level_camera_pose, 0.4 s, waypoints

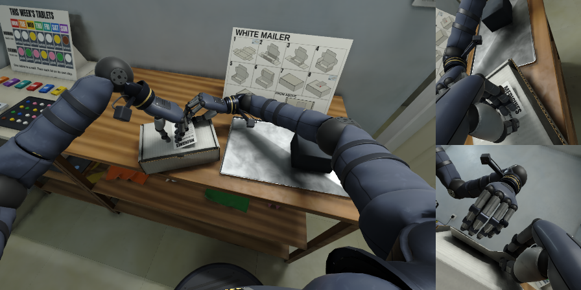R -99 423 464, -82 52 -22, -50 -85 -14, 0, tips 15 42 124, 20 52 125, 4 52 126, -12 47 122, -28 49 109. L -135 412 371, -10 99 -3, -97 -11 -21, 10, tips 15 -34 124, 21 -59 126, 4 -60 125, -13 -60 122, -27 -62 109. Base. Head -14 50. Camera 516, 0 77 64, 100 0 0
R475606366418552478450415486000t500500500i500500500m500500500r500500500l500500500 L466603343490599497403489479010t500500500i500500500m500500500r500500500l500500500 B500500500 E500500

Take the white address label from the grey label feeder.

Rt500498500i500502500m500502500r500502500l500502500 L466604343490599497403489479010
